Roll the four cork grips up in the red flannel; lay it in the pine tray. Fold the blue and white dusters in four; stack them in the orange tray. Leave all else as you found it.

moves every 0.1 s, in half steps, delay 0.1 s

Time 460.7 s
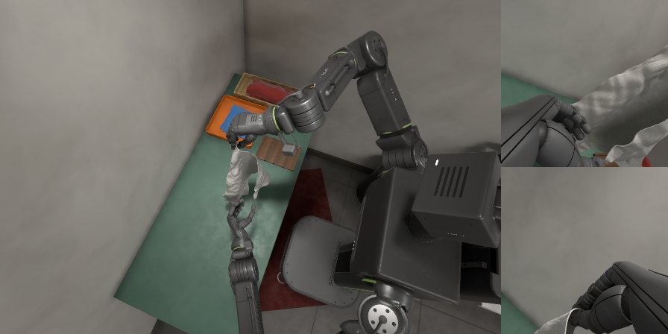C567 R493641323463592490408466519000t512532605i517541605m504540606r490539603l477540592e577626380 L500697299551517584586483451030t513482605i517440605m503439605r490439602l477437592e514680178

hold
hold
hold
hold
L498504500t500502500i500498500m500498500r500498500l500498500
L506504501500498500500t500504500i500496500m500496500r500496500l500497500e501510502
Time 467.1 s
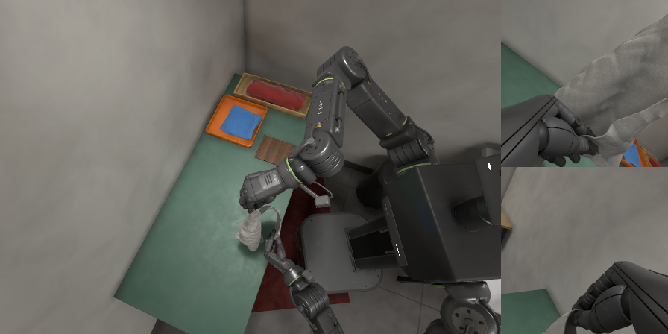C567 R503641282470593476408466480000t512532605i517541605m504540606r490539603l477540592e554628368 L522696276507517598599483496000t514465606i519457606m505460606r490462602l476460592e575697170

hold
hold
hold
hold
hold
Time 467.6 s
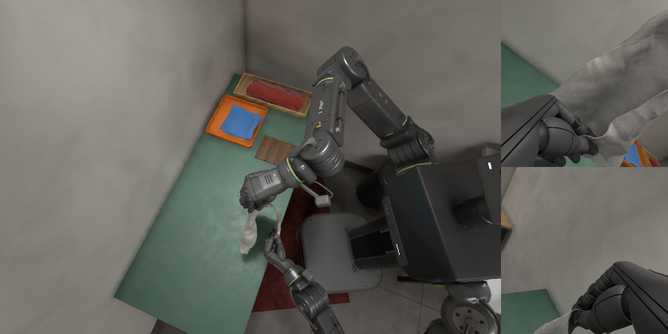C567 R503641283471593476408466480000t512532605i517541605m504540606r490539603l477540592e555628368 L521696276507518598599483496000t514465606i519457606m505460606r490462602l476460592e575697170

hold
hold
R496504501500500500500 L494504499
R496504501
hold
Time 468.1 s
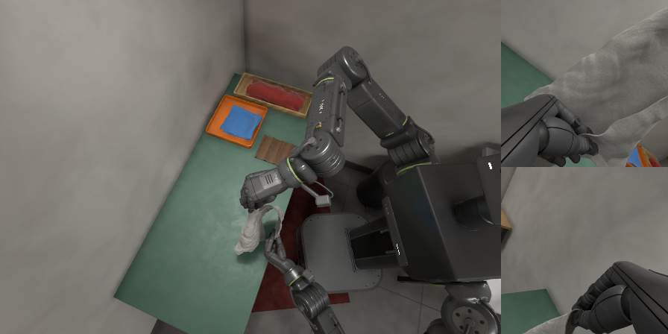C567 R503641283470593476408466480000t512532605i517541605m504540606r490539603l477540592e555628368 L521696276507518598599483496000t514465606i519457606m505460606r490462602l476460592e576697170

hold
hold
hold
hold
hold
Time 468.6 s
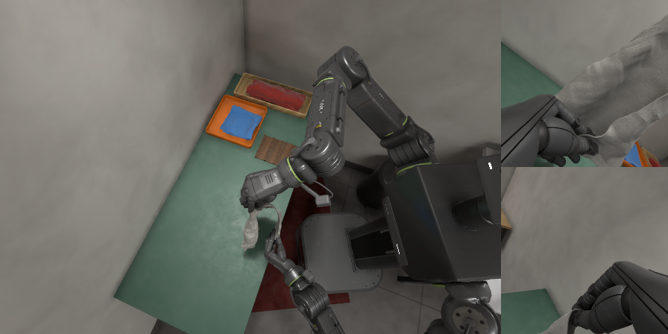C567 R503641283470592476408465480000t512532605i517541605m504540606r490539603l477540592e555628368 L522696276507518598599483496000t514465606i519457606m505460606r490462602l476460592e576697170

hold
hold
hold
hold
hold
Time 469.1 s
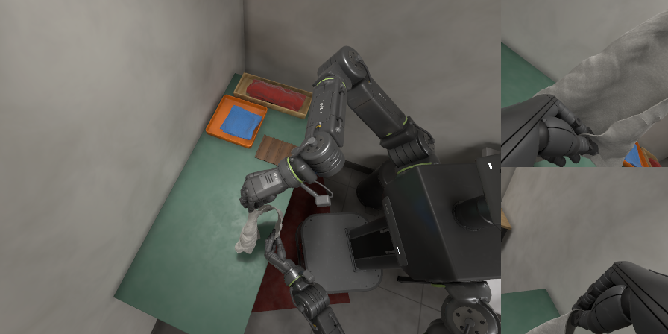C567 R503641283470592476408465480000t512532605i517541605m504540606r490539603l477540592e555628368 L522696276507518598599483496000t514465606i519457606m505460606r490462602l476460592e576697170

hold
hold
hold
hold
hold
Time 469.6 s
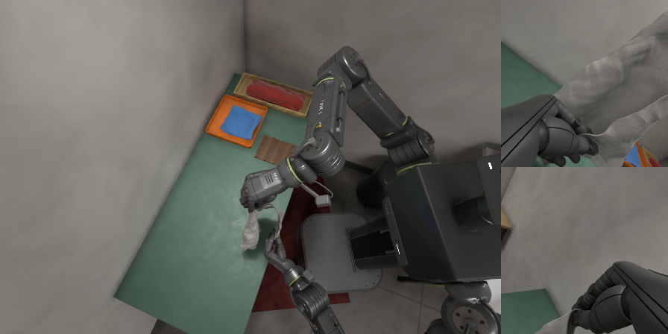C567 R503641283470592476408465480000t512532605i517541605m504540606r490539603l477540592e555628368 L522696276507518598599483496000t514465606i519457606m505460606r490462602l476460592e576697170

hold
hold
hold
hold
hold
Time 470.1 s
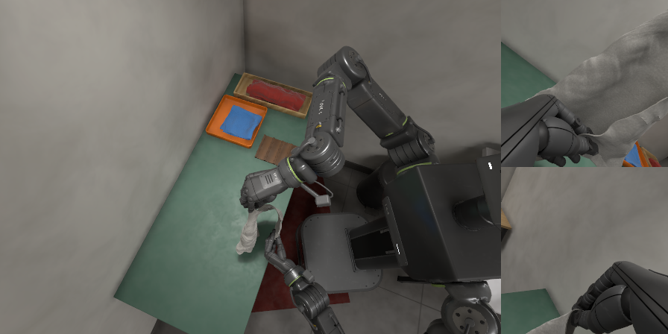C567 R503641283470592476408465480000t512532605i517541605m504540606r490539603l477540592e555628368 L522696276507518598599483496000t514465606i519457606m505460606r490462602l476460592e576697170

hold
hold
hold
hold
hold
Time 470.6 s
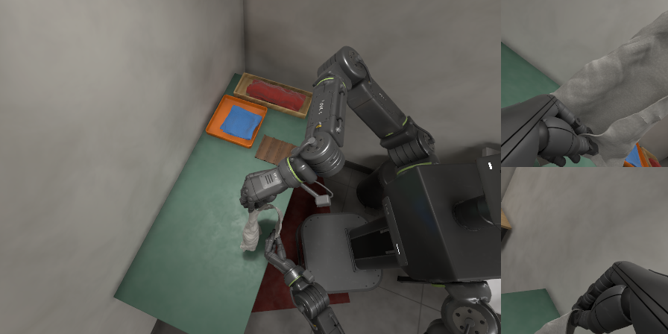C567 R503641283470592476408465480000t512532605i517541605m504540606r490539603l477540592e555628368 L522696276507518598599483496000t514465606i519457606m505460606r490462602l476460592e576697170

hold
hold
hold
hold
R486504499500498500500 L493500496496500501500
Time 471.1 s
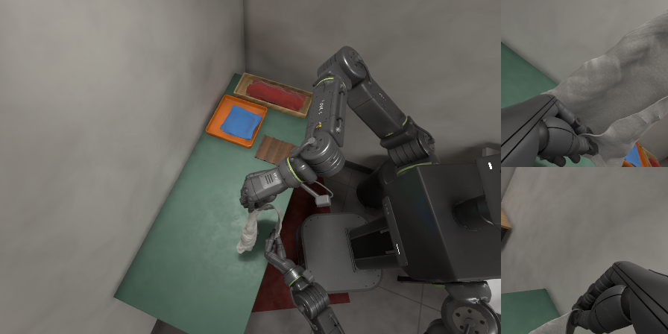C567 R503641283470592476408465480000t512532605i517541605m504540606r490539603l477540592e555628368 L522696276507518598599483496000t514465606i519457606m505460606r490462602l476460592e576697170

R476508498500496498500 L492498492489500503500
R460512496502492499500 L491492485480500505500
R450516496503490497500 L490488481474500506500
R441518496503488497500 L491484479469500507500
R439520497503488497500 L491484477467500508500
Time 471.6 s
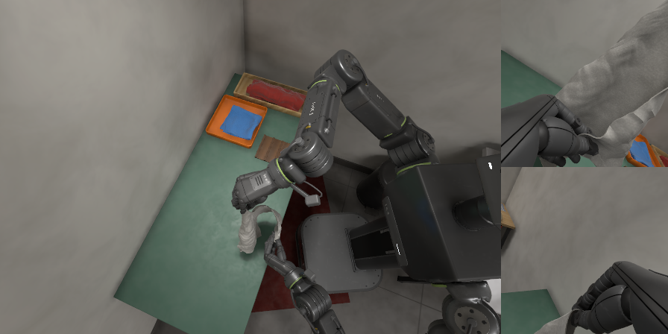C567 R497643283472593477409467476000t512532605i517541605m504540606r490539603l477540592e553629367 L521695274506528596599486498000t514465606i519457606m505460606r490462602l476460592e575693168

R437520497502486499500 L491486477467500508500
R437520495502486499500 L491484479465500508500
R437522495502486499500 L490480481465498508500
R439524497505486497500e500498498 L488476481461498507500
R439530497505486497500e500498498 L487470485459496506500
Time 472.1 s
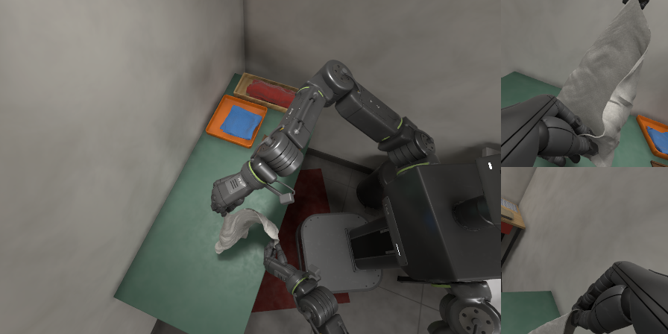C567 R486647282476594476411469467000t511532605i517541605m504540606r490539603l477540592e548634363 L520691269502551586600492502000t514465606i519457606m505461606r490462602l476460592e572686167

R440530500507484498500 L487464486455494505500
R440534500507484498500 L486460488455492507500
R438532499507484498500 L486458488453492507500e465426516
R438534499507484498500 L486460490453492505500e464412520
R438532499509484498500 L486460490453492505500e467398519
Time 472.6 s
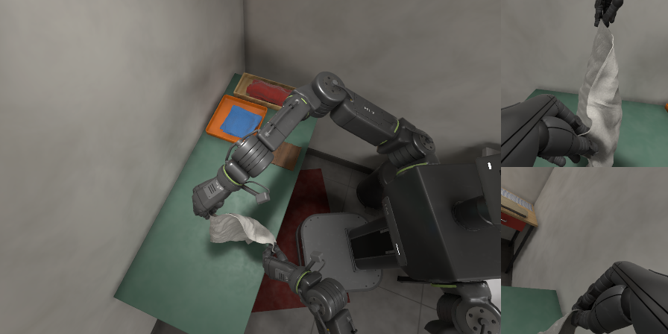C567 R475654282480596478415473455000t511532605i517541605m504540606r490539603l477540592e544638357 L518684266496575566600498508000t514465606i519457606m505461605r490462602l476460592e565676170

R440532500509486498500e504496501 L488460491454492503500e471392524
R443528498508488500500e498498493 L487458493454492503500e476386529
R449526500506490499500 L487460495454492501500e484374533
R455526499506492499500 L486462497454492501500e495358538
R457522500506494501500 L486462499457492500500e510340544
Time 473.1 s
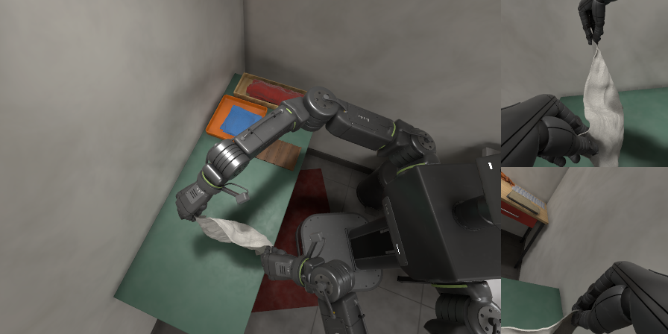C567 R465660282484597482419476446000t511532605i517541605m504540606r490539603l477540592e540643349 L516677263491592539599504514000t514465606i519457606m505461605r490462602l476460592e558657176

R457522500508496502500 L486462499457492500500e521338550
R457522500508496502500 L486462497457490500500e531344557
R457522500508496502500 L484462496457490500500e538356563
R461520501506498501500 L486468497463492499500e539378559
R465514502 L488476499471494499500e538404546
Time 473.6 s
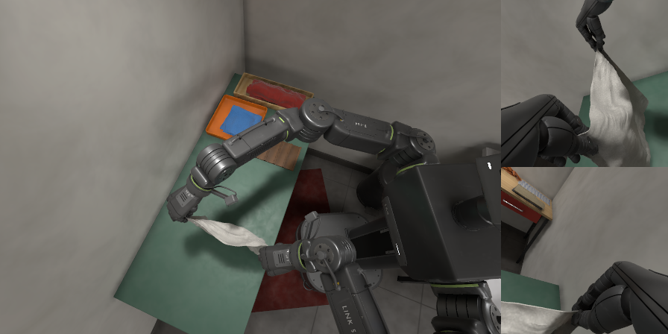C567 R459665282483598486421478442000t511532605i517541605m504540606r490539603l477540592e537646342 L513669261489599508598509518000t514465606i519457606m505461605r490462602l476460592e559629188

R470506503 L492486500e533434527
R477502501502500500500 L494494501492498500500e526458511
hold
R484498500
hold
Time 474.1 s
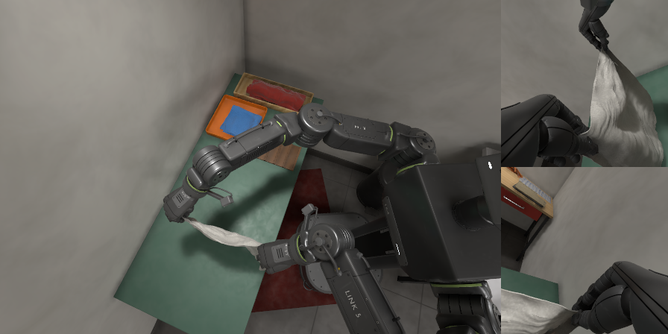C567 R457667282483598487422479442000t511532605i517541605m504540606r490539603l477540592e537647339 L513667260489599498598511519000t514465606i519457606m505461605r490462602l476460592e561619195

hold
R485498501
hold
hold
hold
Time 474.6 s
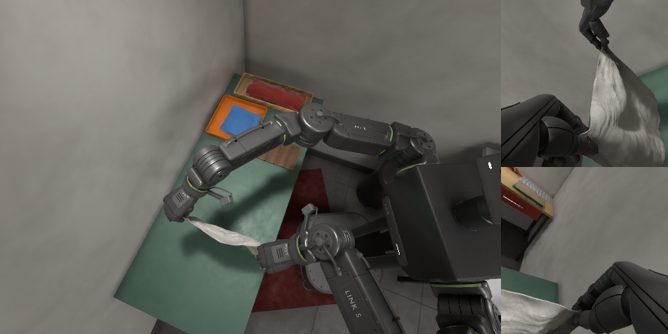C567 R457667283483598488422479442000t511532605i517541605m504540606r490539603l477540592e537647339 L513667260489599498598511519000t514465606i519457606m505461605r490462602l476460592e561619195

hold
R486498497 L495500505
hold
L495500505
hold
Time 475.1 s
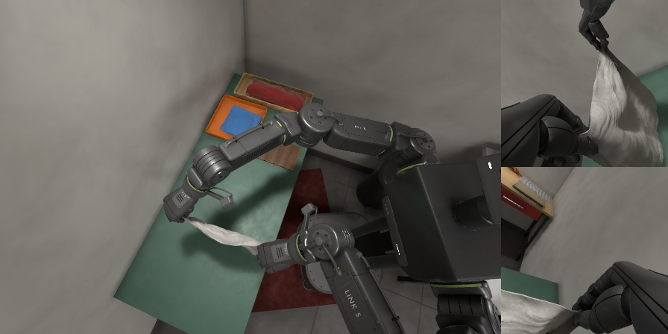C567 R457667282483598488422479442000t511532605i517541605m504540606r490539603l477540592e537647339 L513667260489599498598511519000t514465606i519457606m505461605r490462602l476460592e561619195

hold
R486498499
hold
hold
hold
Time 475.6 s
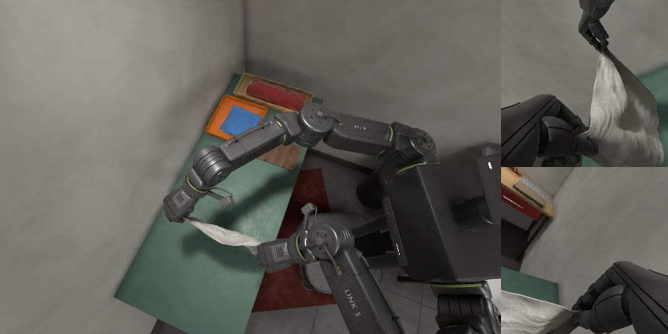C567 R457667282483598488422479442000t511532605i517541605m504540606r490539603l477540592e537647339 L512667260489599498598511519000t514465606i519457606m505461605r490462602l476460592e561619195

R484508498 L495510503e522478495
R482520498 L495522503e523474497
R478536499 L496538501e524470502
R475548502 L495550503500500498500e525466506
R477554509500498498500 L498556508e525462514
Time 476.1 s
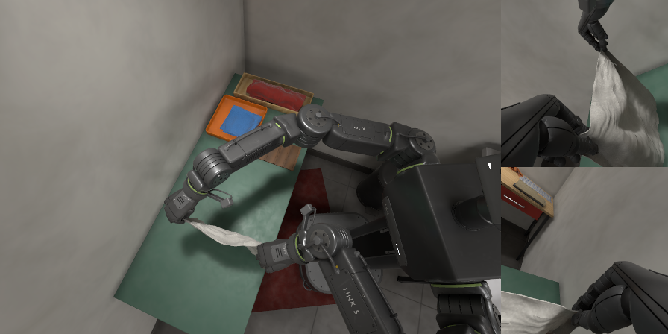C567 R456670282483598488422479442000t511532605i517541605m504540606r490539603l477540592e536649340 L512670260489599498598511519000t514465606i519457606m505461605r490462602l476460592e561619196

R482554516503498497500 L502556517503500497500e522460526
R491552529503496495500 L507554529e520458538
R497550536505496495500 L509552539501500496500e512466544
R502550542506494493500 L511552546501500496500e503476546
R504550544506494493500 L512550550501500494500
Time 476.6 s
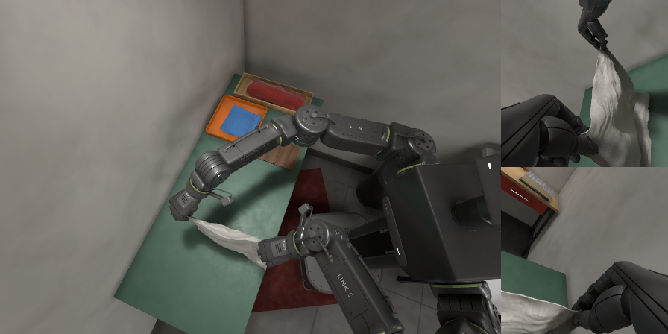C567 R456681287485598489422482440000t511532605i517541605m504540606r490539603l477540592e536654343 L514681265491600498598509519000t514465606i519457606m505461605r490462602l476460592e561615202

R505550548506494493500 L514550553501500494500
R508552551504496493500 L516552553501502494500
R509554556506496493500 L519556558501504494500
R512556561506496493500 L520558563501506494500
R513558563506496493500 L521558565502506492500
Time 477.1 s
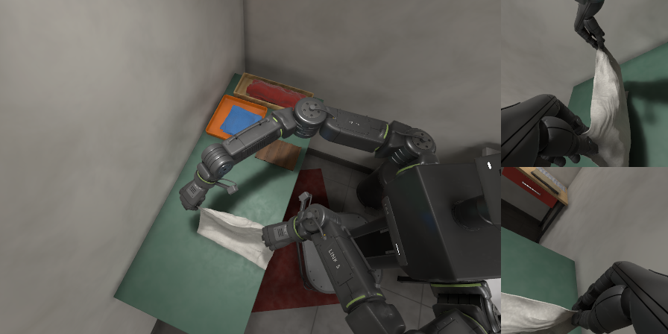C567 R460692297490599492424487437000t511532605i517541605m504540606r490539603l477540592e538659353 L518692276494600499598506518000t514465606i519457606m505461605r490462602l476460592e556618213

R513558563506496493500 L521558565502506492500e494502565
R513560563504498491500 L521560565502506492500
R514558561506498493500e540500580 L521560565501506494500
R514558561506496493500e542498578 L521560565501508494500e484528556
R514558561506496493500e545496577 L521558565501508496500e477548544
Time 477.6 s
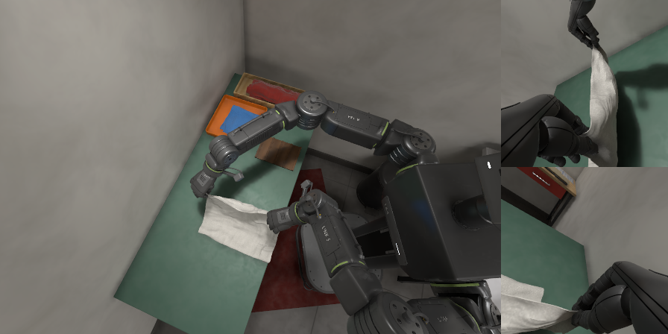C567 R465704311494600496425493435000t511532605i517541605m504541606r490539603l477540592e542664363 L523703289499600499599501514000t514465606i519457606m505461605r490462602l476460592e551624225

R513556563506496493500 L522556563503510497500e472566536
R513558563506498493500 L522556563502510499500e474574537
R515556563506496493500 L521554565502512499500e478578540
R515556563506496493500 L523556565502512500500e483578543
R515556563506496493500 L523556565502512500500e493564554
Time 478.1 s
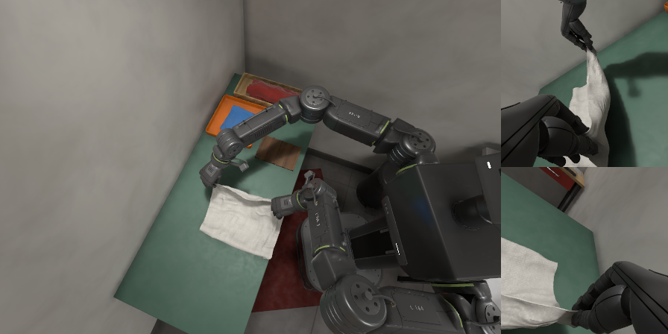C567 R470715324498600499426498433000t511532605i517541605m504541606r490539603l477540592e547667371 L528714302501600500600499507000t514465606i519457606m505461605r490462602l476460592e544641233

R515554563506498493500 L523556563500512500500e500550558
R516552562506498493500 L522552563500514500500e506544561
R515550563506498493500 L522550561500516500500e508540558
R514548561 L520546561502518500500e510540552
R514544559503500495500 L521544559502520499500e511542548
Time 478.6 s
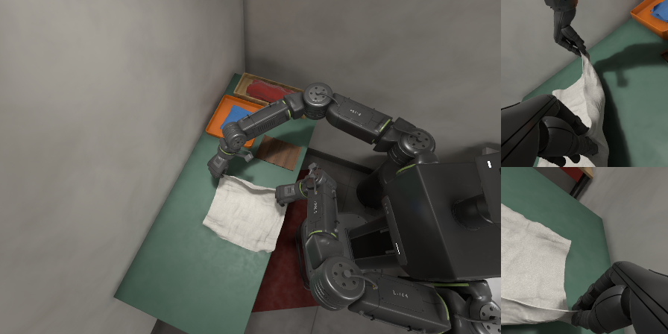C567 R475725337503600503427504431000t511532605i517541605m504541606r490539603l477540592e551671377 L533725315500600499600500497000t514465606i519457606m505461605r490462602l476460592e543655242

R514542559503500495500 L521542559502520499500e511546548
R515540557 L521540557500520498500
R510536550503500497500 L519534550500516500500e516538543
R506528541 L513528540500514500500e514532534
R500518527502500499500 L506518524
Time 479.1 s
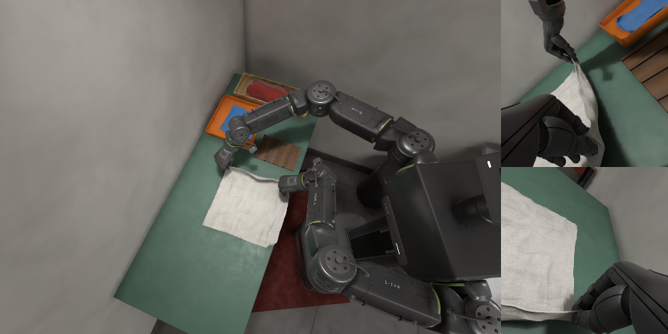C567 R480733348505600504427507432000t511532605i517541605m504541606r490539603l477540592e556673382 L537732327501600500599499484000t514465606i519457606m505461605r490462602l476460592e545666250

hold
hold
hold
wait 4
R491498496 L497498495502498500500
R488492491 L494492490502496500500
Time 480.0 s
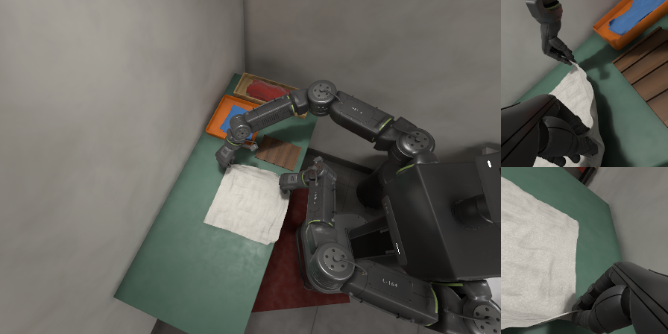C567 R480734350505600505427507432000t511532605i517541605m504541606r490539603l477540592e557674383 L538734329500600500598500481000t514465606i519457606m505461605r490462602l476460592e546670251

R483482484500500500500 L492482482502494499500e497466497
R481476477500500502500 L489476477502490499500e495452495
R480470472e528478529 L488472472504488499500e496446493
R481470470498500501500e522472526 L489472470504488499500e497446489
R479468470498500501500 L487470468504488499500e498446491
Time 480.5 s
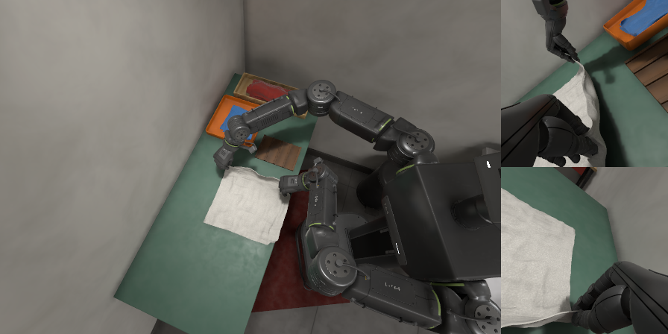C567 R479729346505600505427506432000t511532605i517541605m504541606r490539603l477540592e556673382 L537729324500600502599500487000t514465606i519457606m505461605r490462602l476460592e544665248

R477470468 L486472466504486499500e498444485
R476474463500502502500 L485474461504486499500e499444485
R475476459500502502500 L483476459504484499500e500448484
R474476456 L482476456502484499500e500450482
R474478454498502501500 L482476456502484499500e501452480
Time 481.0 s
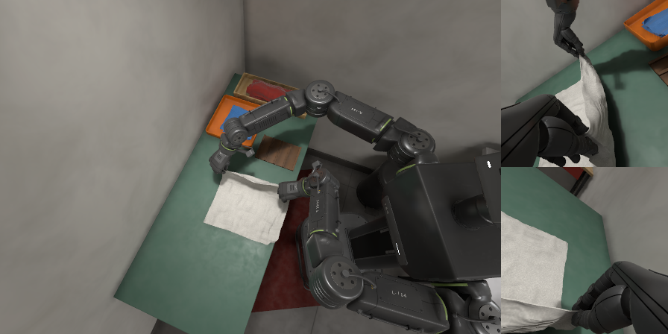C567 R476723338503600503427505432000t511532605i517541605m504541606r490539603l477540592e553670379 L534723317500600506600500497000t514465606i519457606m505461605r490462602l476460592e543657243

R472480456 L480480456504484499500e501454478
R472484454498502501500 L480484456504484499500e502458476
R472490454500504502500 L480490454504484499500e502464476
R473494452497504503500 L480494454506484499500e502472476
R473498452497504503500 L480498454506484501500e502470474
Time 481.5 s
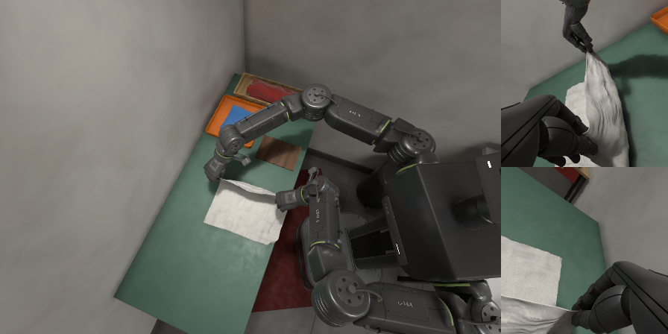C567 R472719329502600502425503433000t511532605i517541605m504541606r490539603l477540592e549668374 L531719308499600508600500508000t514465606i519457606m505461605r490462602l476460592e542651235

R471500452497504503500 L480500454506484501500e502472474
R471502452499504504500 L480504454506484499500e505464479
R471506452499504504500 L480506454507484498500e509454482
R471512452499504504500 L480514454507486498500e512450486
R470518454497504503500 L479516454507486498500e513450489
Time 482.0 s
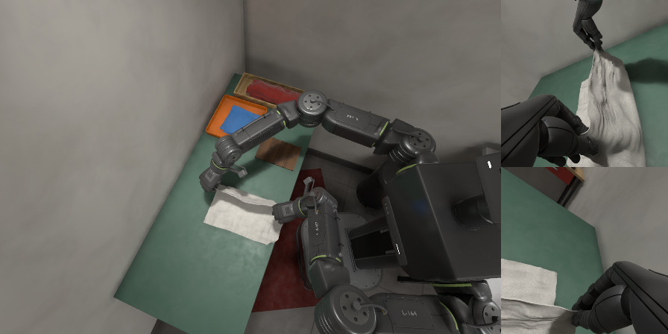C567 R469719319499600500423500436000t511532605i517541605m504541606r490539603l477540592e545668368 L528719298498599513598500519000t514465606i519457606m505461605r490462602l476460592e542647228

R471520452497504503500 L478520455505486497500e509464482
R470522454497504503500 L478520455505486495500e506476477
R472524456 L479524458505488495500
R472526456500504502500 L483526461507490496500
R473528460500504502500 L484530463507490496500
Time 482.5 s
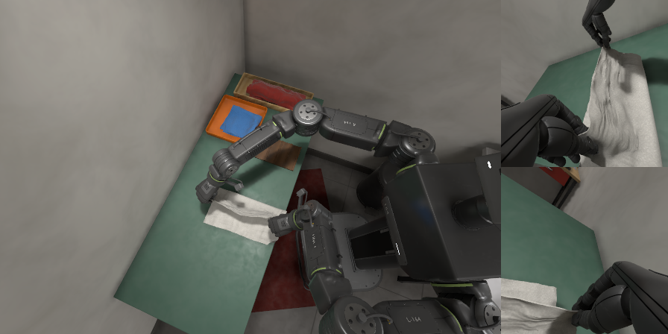C567 R465722309498600498422497438000t511532605i517541605m504541606r490539603l477540592e542671361 L524722289498599517596497528000t514465606i519457606m505461605r490462602l476460592e543644223

R472532462499504504500 L486532466507490496500
R474534465499504504500 L484534465505490495500
R474536465500504502500 L485536468505492495500
R473536467500504502500 L485538468505492495500e501518471
R473538469500504500500 L485538469505492495500
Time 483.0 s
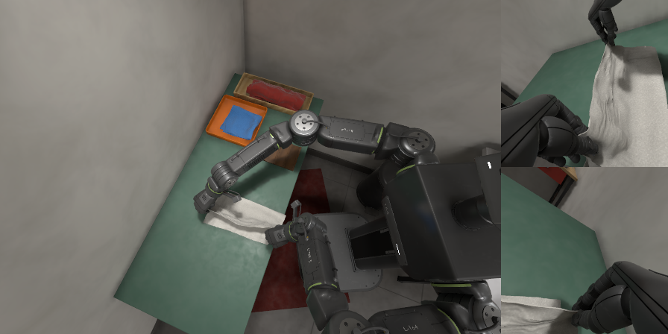C567 R462728301496600497420495440000t511532605i517541605m504541606r490539603l477540592e539674354 L522728282500598522594493534000t514465606i519457606m505461605r490462602l476460592e542648216

R472540472500504500500 L486540472504490493500
R469540474502504500500 L485540476504490491500
R472536479501504502500 L488536481502492492500
R473528485 L489530485501494494500
R475518494 L492520490501496496500
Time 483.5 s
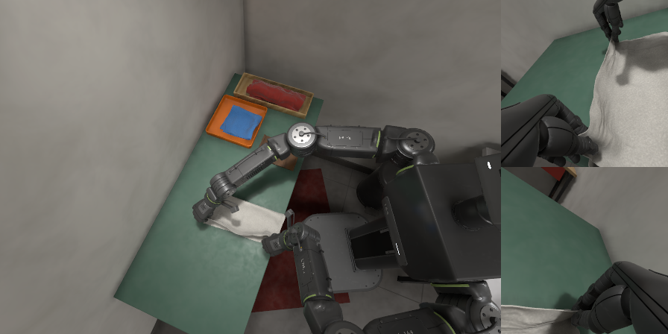C567 R460735296495600497418494442000t511532605i517541605m504541606r490539603l477540592e538679346 L520736277503597525591487539000t514465606i519457606m505461605r490462602l476460592e542655211

hold
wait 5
L498506501
R482504500
hold
hold
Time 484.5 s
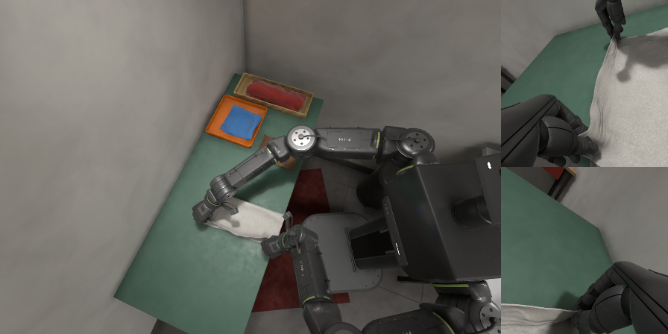C567 R460737295494600497418494443000t511532605i517541605m504541606r490539603l477540592e538680344 L519737276504597525591486540000t514465606i519457606m505461605r490462602l476460592e542656210

R482508500500500498500 L496506501
R479514501 L496510501
R479520501 L496516499
R477524501500502498500 L496522499
R477524503 L496522499
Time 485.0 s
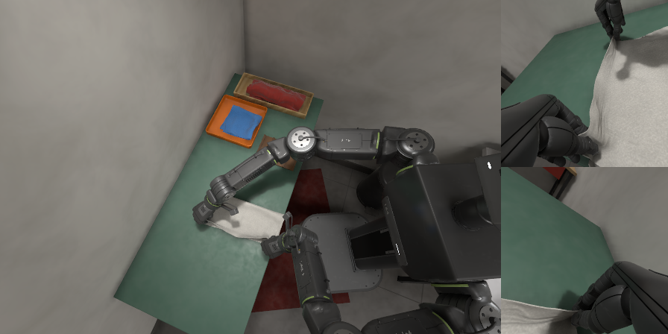C567 R460738295495600497418494443000t511532605i517541605m504541606r490539603l477540592e538681343 L519738276504597525591486540000t514465606i519457606m505461605r490462602l476460592e542657210

R477522503 L496518501499500498500
R476516504 L496512501
hold
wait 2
Li497515493
Rt503517493i500494497m499497497r499504500l499504501 L496504501500498500500t500483493i498509496m499500498r499495500l499496500
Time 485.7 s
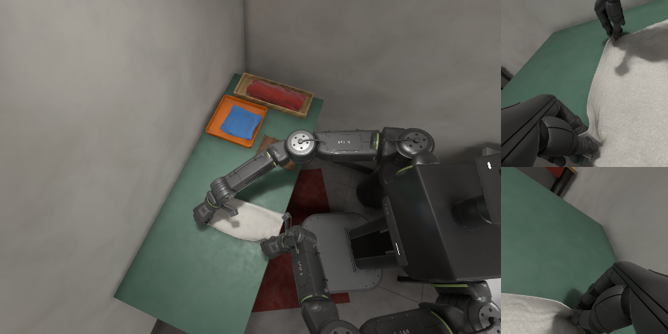C567 R460741294496600497418495443000t511532605i517541605m504541606r490539603l477540592e538683341 L519741275504597524591486540000t514465606i519457606m505461605r490462602l476460592e542659210

Rt502502498i501506500m499509500r500509500l498512501 Lt499500498i499497499m499489501r499489500l498486501
R476504504t501491499i500513501m499514499r500516500l499519501 Lt498513499i499491499m499484500r499486500l499483501
Rt501489499i500511499r500512500l501513500 Lt499515499i499487499r500486501l501485500
Rt501489500i500512499m500509499r500508500 Lt500514500m500490500r501492500l502493499
Rt500495500i500506500m500504500r500505500l501502499 Lt500506500i499495500m500496500r501495500
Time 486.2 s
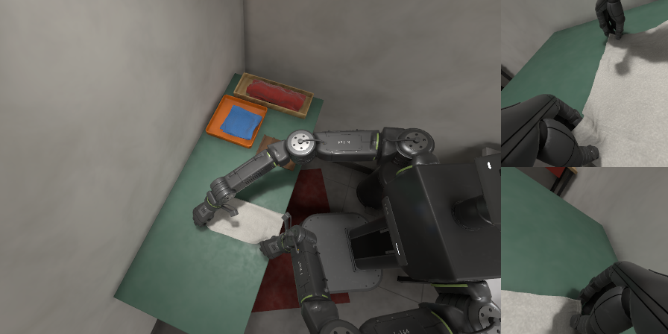C567 R460741294496600497418495443013t512526604i518551605m503553605r489553602l476556593e538683341 L519741275504597524590486541013t513473605i518448605m503447605r489448603l475444593e542659210

Rr500503500 Lt500501500
Li500501500
Rt500501500l500501500
R476504504502500500500
hold
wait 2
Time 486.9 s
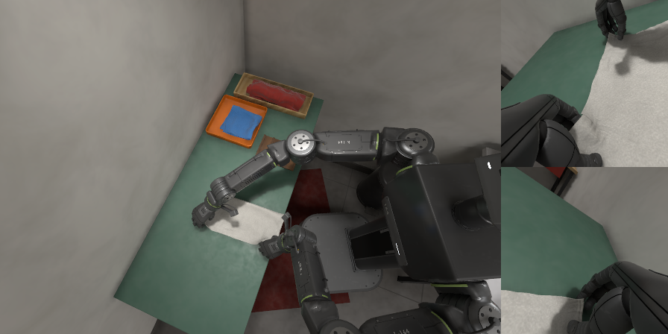C567 R460741294496600497418495443022t513522604i518557605m503557605r489557602l477559592e538683341 L519741275504597524590486541022t513478604i518444605m503443605r490443603l477442592e542659210

R476502504 L496502499500500500500
R476498504 L496496499e502472499
R477490503 L497490497500502500500
R477480503 L497480495
R477472501500500500500 L496474493500504500500
R477466501500500502500 L496468493
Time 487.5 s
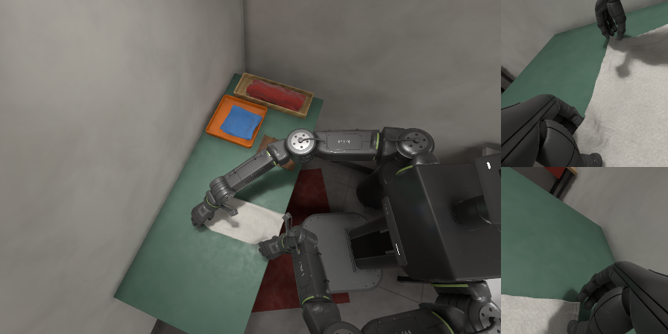C567 R459738294496600497418495443022t513522604i518557605m503557605r489557602l477559592e538682341 L519738275504597525591486540022t513478604i518444605m503443605r490443603l477442592e542657210

R480464499 L496466493500506500500
R490466498e505448563 L491464487498510500500
R502470500500500500500e509448572 L486464482495518503500
R516472504e516444586 L480462472493526504500
R525476506e521446592 L474462463490534508500
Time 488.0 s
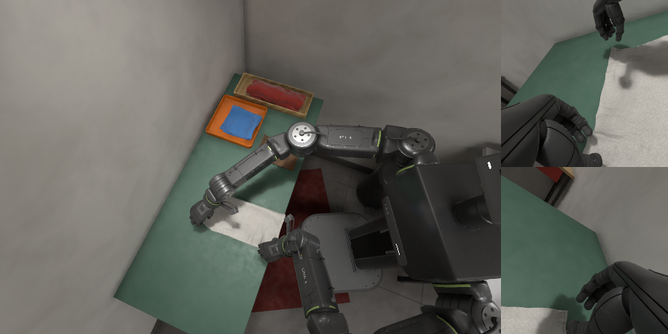C567 R460731294495600497418494443022t513522604i518557605m503557605r489557602l477559592e537677345 L518730272504597523593488533022t513478604i518444605m503443605r490443603l477442592e544651206

R533476508500502498500 L471462458487540509500
R537478509 L469462457487544509500e533442448
R537476509 L469462457487544509500e538440447
R539478510500502498500 L467460457487544509500
R541484508 L463464456489542510500e542460440
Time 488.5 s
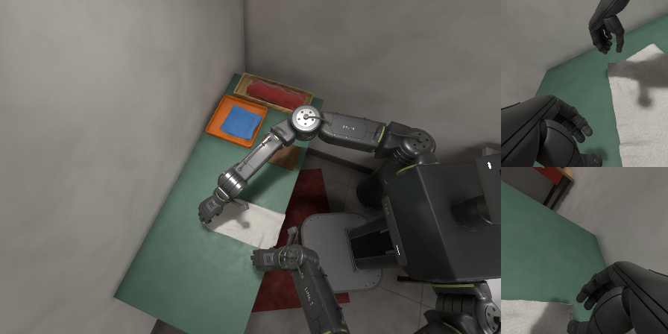C567 R469725296494600497418494444022t513522604i518557605m503557605r489557602l477559592e540671356 L513722263503599514600496506022t513478604i518444605m503443605r490443603l477442592e549643197

R544488505500504498500 L459468459490542508500e541478436
R549498502501504496500 L450476461491542504500e536494437
R554506497501504494500 L441482463493542502500e533502442
R555510495501504494500 L437486464493544502500e529506448
R555512493501504494500 L434486465493544502500e528506453
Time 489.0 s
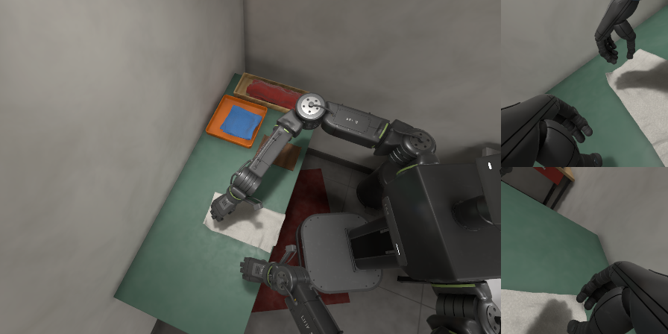C567 R481723296496600497416495446022t513522604i518557605m503557605r489557602l477559592e543667365 L505715255501600507597500476022t513478604i518444605m503443605r490443603l477442592e554641187

R557512494501504494500 L433486463493542502500
R557514494502504492500 L433484463493542502500
R557512494502504492500 L431484462493542502500
R555514495504504493500e522488534 L432482465493542502500
R547512495503504495500e521486532 L440486469495536503500
